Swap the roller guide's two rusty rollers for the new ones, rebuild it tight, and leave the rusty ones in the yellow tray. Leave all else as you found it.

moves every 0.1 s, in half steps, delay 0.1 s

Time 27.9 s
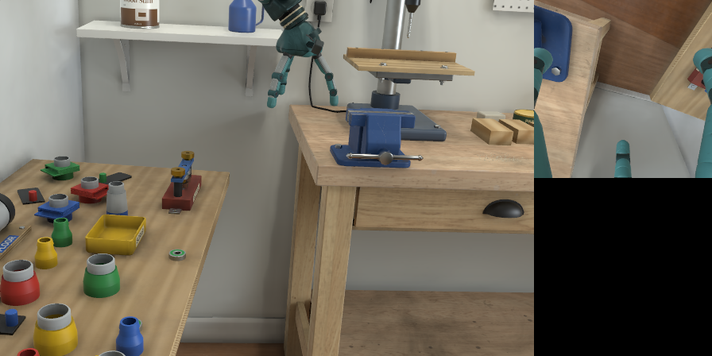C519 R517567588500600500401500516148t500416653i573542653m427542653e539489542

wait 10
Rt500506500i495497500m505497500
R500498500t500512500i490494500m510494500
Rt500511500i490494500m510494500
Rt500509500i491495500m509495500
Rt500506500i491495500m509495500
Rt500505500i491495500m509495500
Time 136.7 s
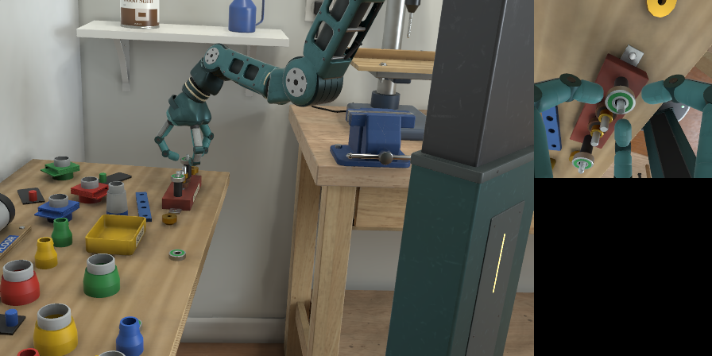C519 R459606588500600501600500490042t500470636i525515636m475515637e522549537

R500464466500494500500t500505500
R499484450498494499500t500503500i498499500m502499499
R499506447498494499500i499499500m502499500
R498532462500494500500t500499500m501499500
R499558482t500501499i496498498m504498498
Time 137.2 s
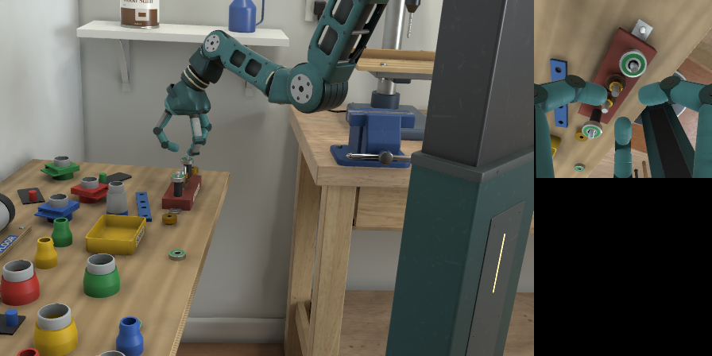C519 R459602578500600500600500495035t500474636i522513636m478513636e524551531

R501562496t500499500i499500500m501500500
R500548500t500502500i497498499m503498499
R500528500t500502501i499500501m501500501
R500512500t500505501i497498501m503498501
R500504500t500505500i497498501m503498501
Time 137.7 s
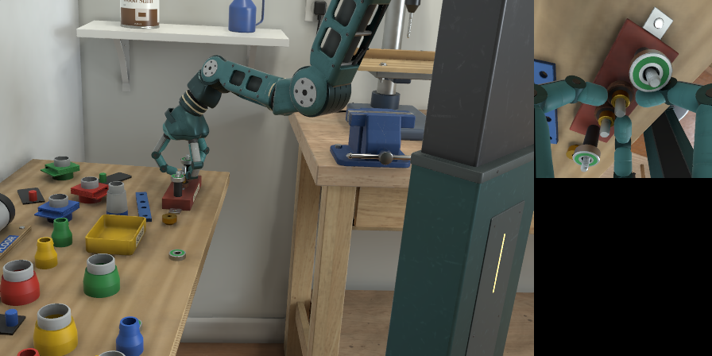C519 R459613576500600500600500496029t500475636i519511636m481511636e525552531

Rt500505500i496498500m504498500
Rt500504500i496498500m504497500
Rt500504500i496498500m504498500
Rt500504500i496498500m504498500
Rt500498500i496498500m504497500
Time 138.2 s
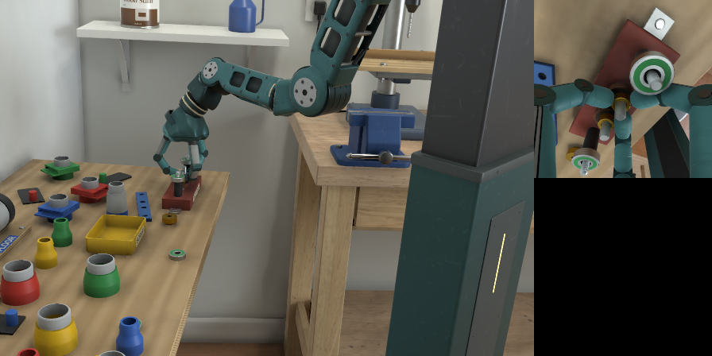C519 R459614576500600500600500496017t500482637i514508636m486508636e525552531

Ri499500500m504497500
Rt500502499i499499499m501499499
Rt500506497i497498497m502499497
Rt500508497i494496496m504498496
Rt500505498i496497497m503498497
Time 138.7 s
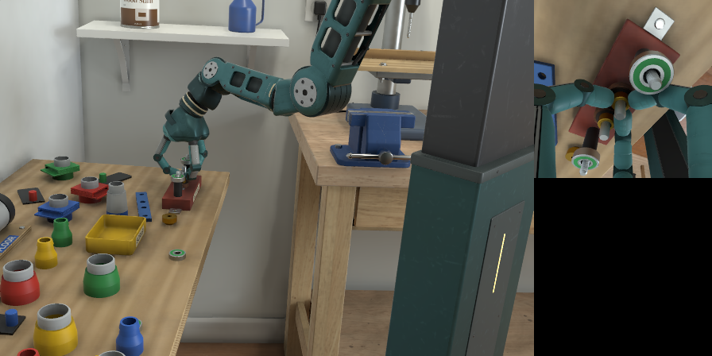C519 R459614576500600500600500496014t500482636i513507636m489506636e525552531

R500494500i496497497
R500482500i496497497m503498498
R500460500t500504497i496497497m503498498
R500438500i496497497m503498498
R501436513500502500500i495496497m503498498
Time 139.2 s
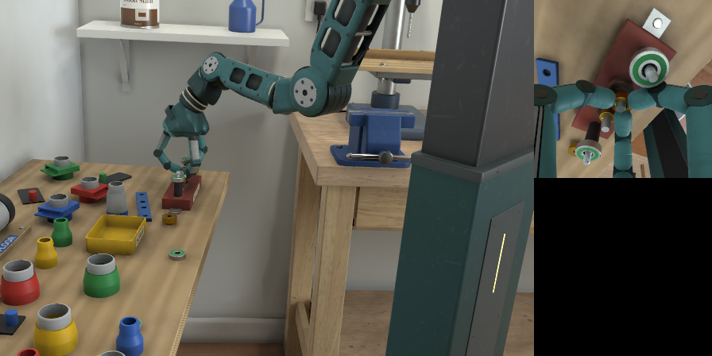C519 R459608576500600500600500496013t500482636i513507636m489506636e525552531

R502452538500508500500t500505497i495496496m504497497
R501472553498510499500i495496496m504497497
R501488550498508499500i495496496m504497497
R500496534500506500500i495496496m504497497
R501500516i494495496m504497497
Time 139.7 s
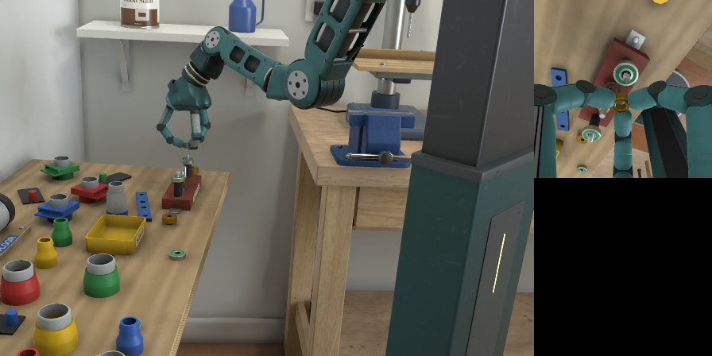C519 R459599586500600499599500490013t500483636i512507636m489506635e522549537

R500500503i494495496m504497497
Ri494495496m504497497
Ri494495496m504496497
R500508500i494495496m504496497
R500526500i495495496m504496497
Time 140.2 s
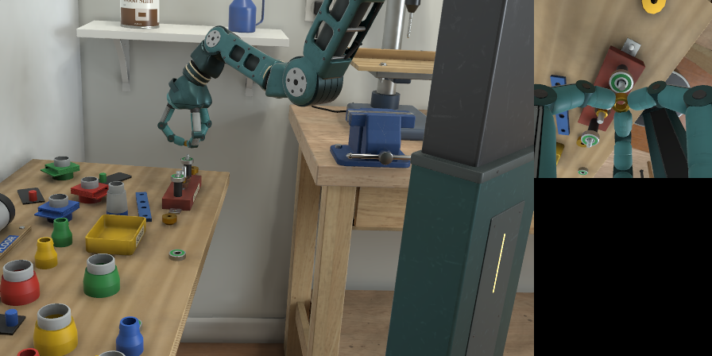C519 R459599587500600500599500489013t500483636i512507636m489506636e522549537

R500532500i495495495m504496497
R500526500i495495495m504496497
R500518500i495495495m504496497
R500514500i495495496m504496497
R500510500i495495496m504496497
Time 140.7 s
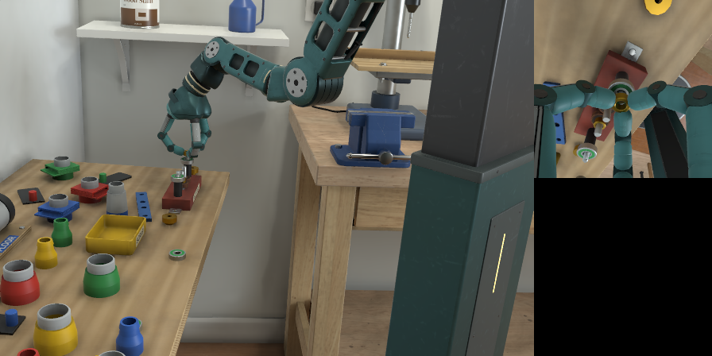C519 R459605587500600500599500489013t500483636i512507636m489506636e522549537

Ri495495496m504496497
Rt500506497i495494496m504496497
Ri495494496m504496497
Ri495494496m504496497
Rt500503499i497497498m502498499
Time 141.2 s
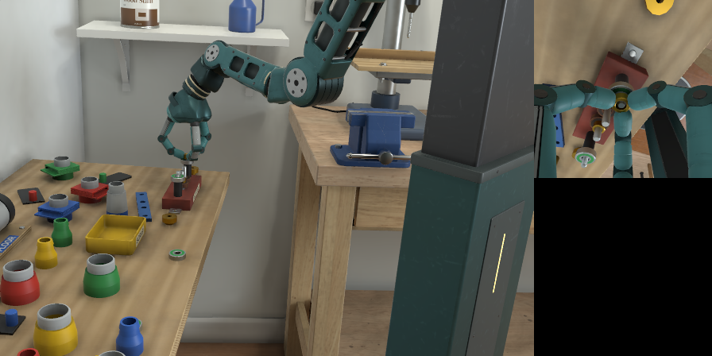C519 R459606587500600500599500489013t500483636i512507636m489506636e522549537

R500502500t500499500i499500500m501500500
Ri501500500m499500500
Rt500498500i502501500m498501500
Rt500498499i502501499m498501499
Rt500497499i503502499m497502499
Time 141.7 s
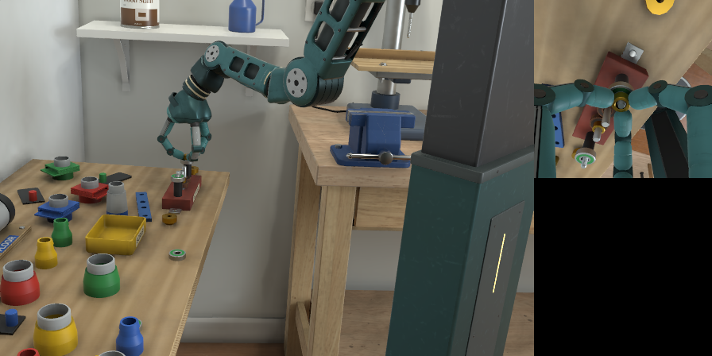C519 R459607587500600500599500489017t500480637i514508636m488507636e522549537

Rt500494500i507504500m492505500
Rt500496500
R500498500m494503501
R500492500
R500484500
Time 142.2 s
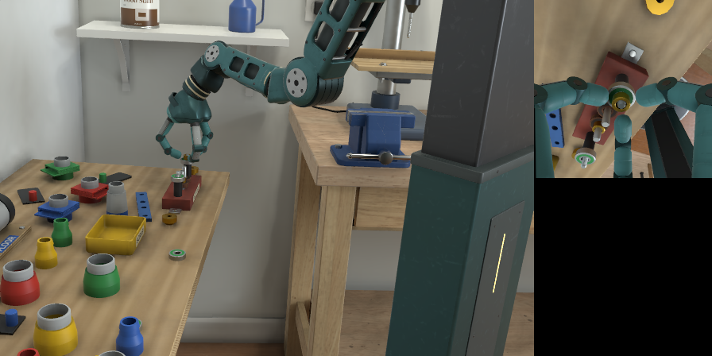C519 R459606587500600500599500489031t500475636i520512636m480511636e522549537

R500476500
R500470490
R500468470500496500500
R499478447500494500500
R497490429500490500500
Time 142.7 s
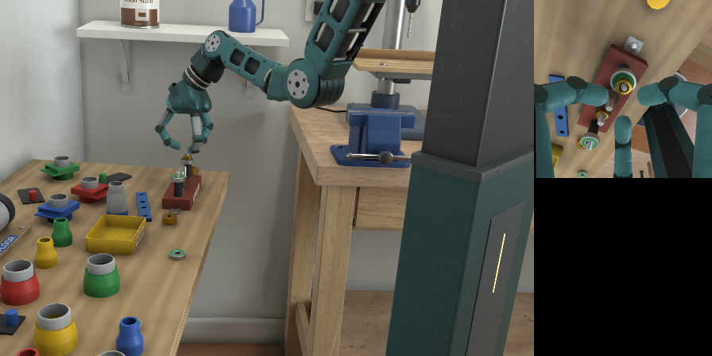C519 R459599583499600500600501491032t500475636i521512636m479512636e523550534

R499504427498490499500
R499518440498492499500
R500540463
R501562486500498500500
R500564497
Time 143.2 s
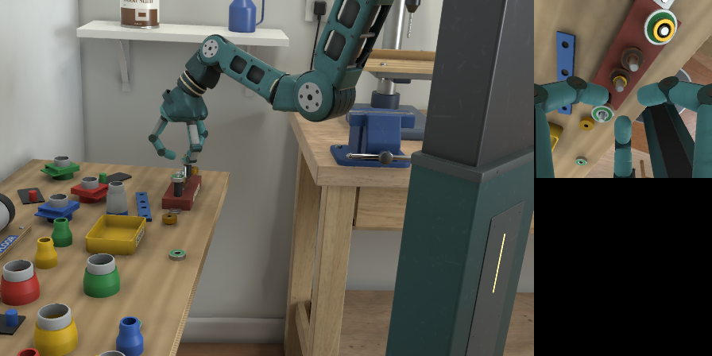C519 R458605569500600500600500497032t500475636i521512636m479512636e527553527

R500546500
R500526500t500506500i496498500m504498500
R500512500
R500504500i496498500
Rt500503500i496498500m504498500
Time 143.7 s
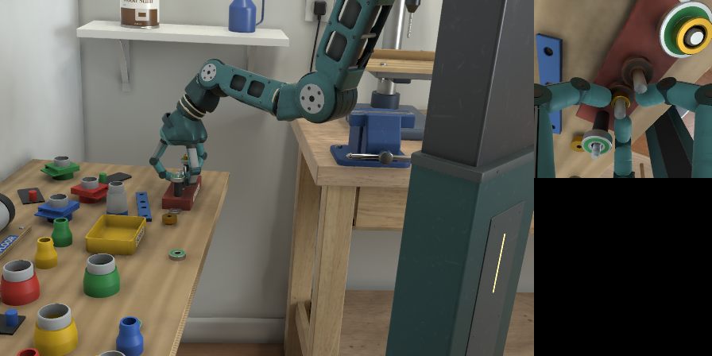C519 R458614568500600500600500497024t500480636i518510636m482510636e527553526

Rt500503500i496498500m504498500
Rt500498500i496498500m504498500
Ri496498500m504498500
Ri496498500m504498500
R500500500i496498500m504498500
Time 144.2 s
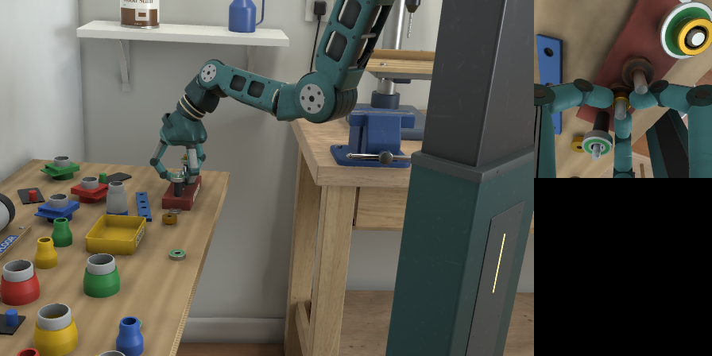C519 R458614568500600500600500497017t500479636i513508636m487507636e527553526

Ri500500499m504498500
Rt500501500i499500499m501500500
Rt500503499i497498498m502499498
Rt500505498i494497496m504498496
R499494502i495497497m504498497
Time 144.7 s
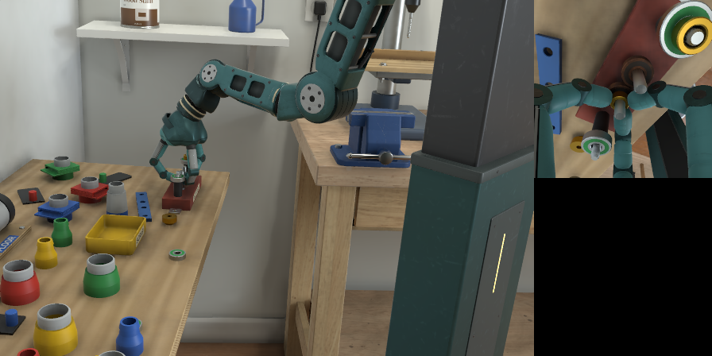C519 R458614568500600500600500497014t500480636i512507636m490506636e527553526

R500482500
R500460500i495497497
R500438500
R499434487500496500500
R499452460500490500500i494497496m504498497
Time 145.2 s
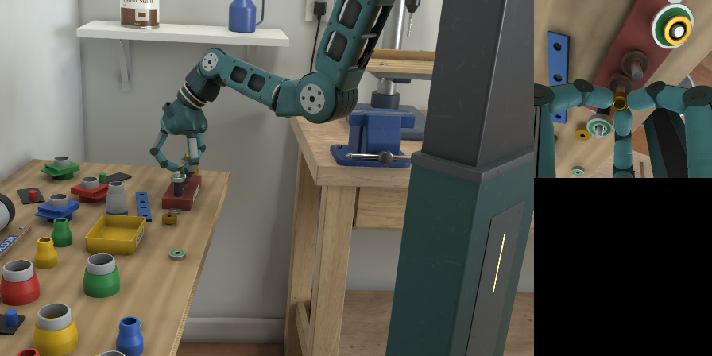C519 R458606568500600500600500497013t500481636i512507636m490506636e527553526

R500474446500486500500t500504498i493496496m505497497
R502488450500486500500i494497496m504498497
R500496466498490499500i494497496m505498497
R500500483
Ri494497495
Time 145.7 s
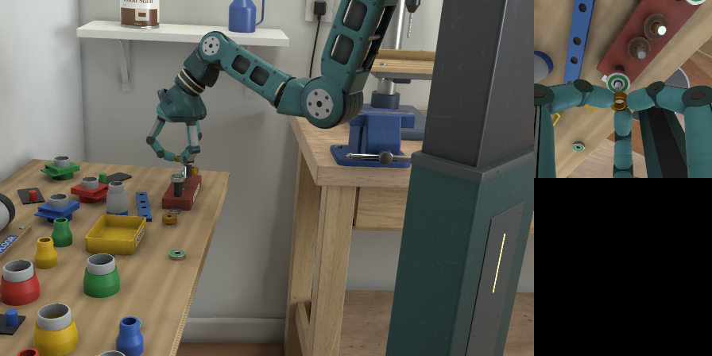C519 R459599557500600500600500508013t500481636i511507636m490506636e529554522

hold
hold
R499518502
R499534504
R499532504
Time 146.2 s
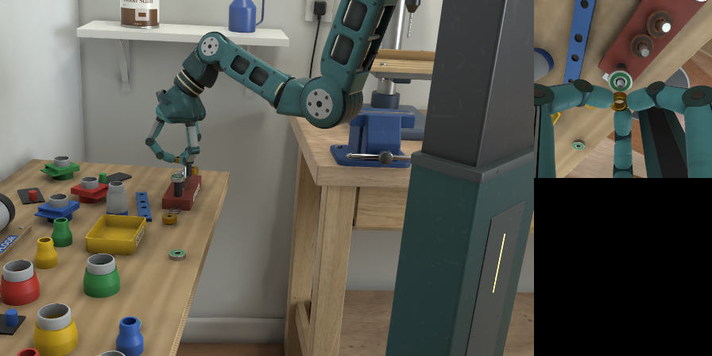C519 R458601557500600500600500508013t500481636i511507636m490506636e530554522

R499520502
R500514500
R501512498
R500508500
hold
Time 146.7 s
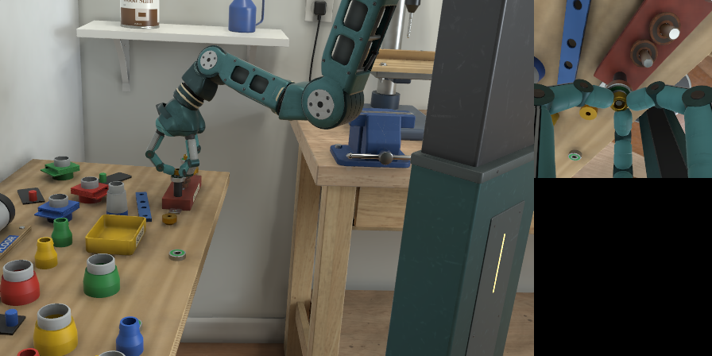C519 R458606558500600500600500508013t500481636i511507636m490506636e530555522

hold
hold
R500500500t500502499i496499498m502499499
R500502500t500501500i499500500m501500500
Rt500499500i501500500m499500500
Rt500498500i502501500m498501500
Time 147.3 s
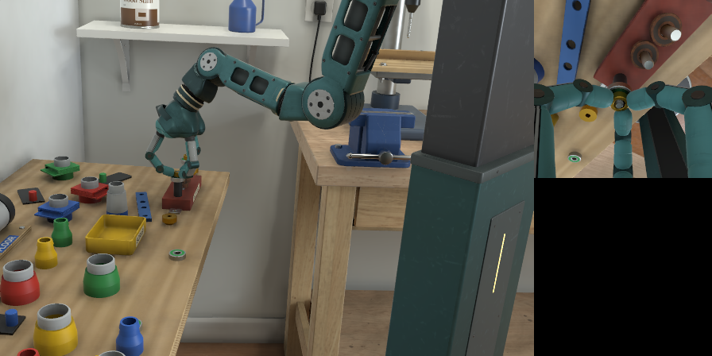C519 R458606558500600500600500508014t500480636i512507637m490506636e530555522

Rt500497500i502501500m498501500
Rt500497500i503502500m497502500
Rt500494500i508505500m491505500
Rt500497500
R500494500t500499500m493504500
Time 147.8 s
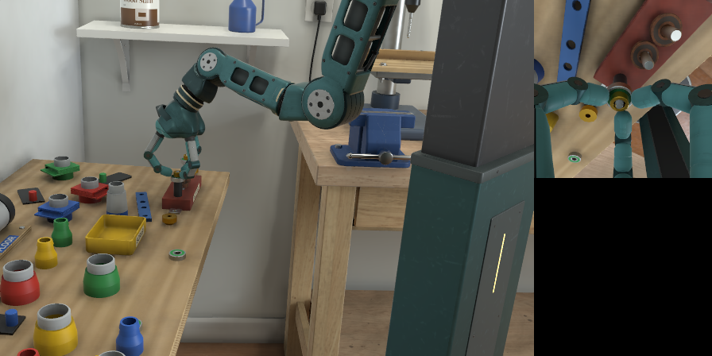C519 R458607558500600500600500508029t500474636i519511637m482510636e530555522

R500488500t500502500
R500480500
R500474503502502501500t500499500i502501500m498501500
R504472522500512500500t500493500i506504500m493504500
R507478542500522500500t500492501i507504501m493504501
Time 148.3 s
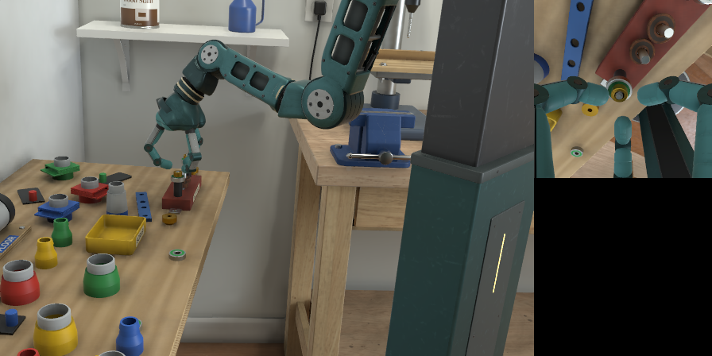C519 R458602558500600500600500506034t500475636i522513637m478513636e530555522

R505496551500528500500
R504518545500526500500
R503538527501516498500t500499500i501501500
R500550510
R500554500
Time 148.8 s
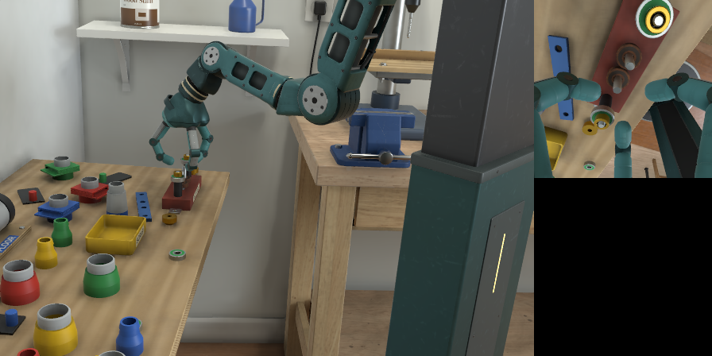C519 R459607569500600500599500487048t500467637i528516637m472516637e528554525

R501552498
R501540498
R500524500t500503499i498499499m502499499
R499512502t500505499i496498499m504498499
R500506500
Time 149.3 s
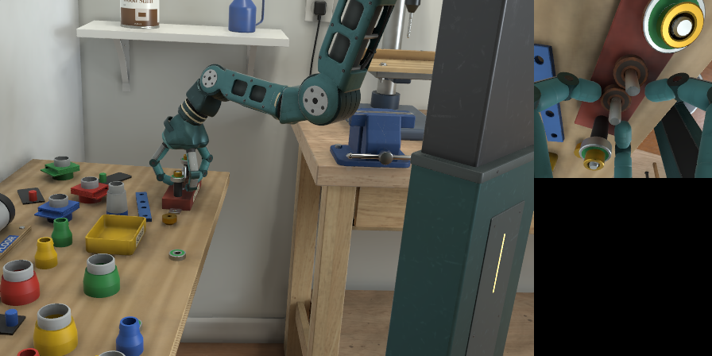C519 R459616568500600500599500487045t500470637i527516637m473515636e528554525

Ri495497500m504498500
Ri496497500m504498500
Ri496497500m504498500
Ri495497500m504498500
Rm504498500
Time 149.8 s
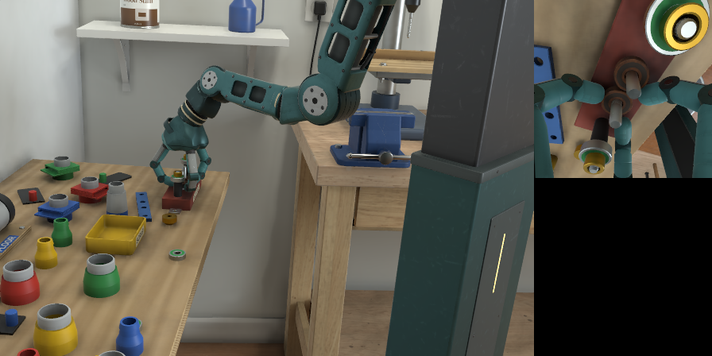C519 R459616568500600500599500487035t500471637i521512637m479512636e528554525

Ri496497500m504498500
Ri495497500m504498500
Rm504498500
Ri495497500m504498500
Ri500500499m504498500
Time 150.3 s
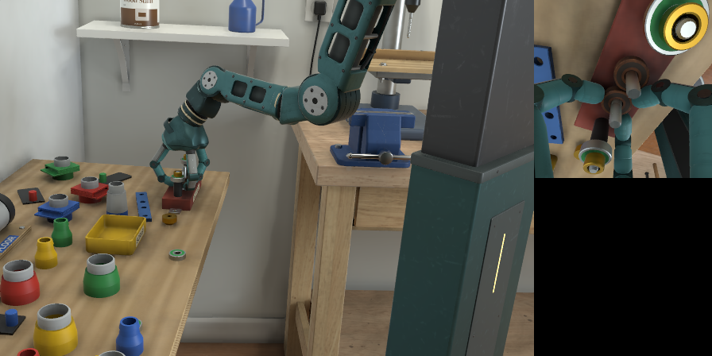C519 R459616568500600500599500487026t500471637i515509637m484509636e528554525

Ri500500499m504498500
R500502500t500497500i497498498m501499499
Rt500500499i493496497m503498497
Rt500502499i492495496m505497496
R499498502t500502500i497498499m502499499
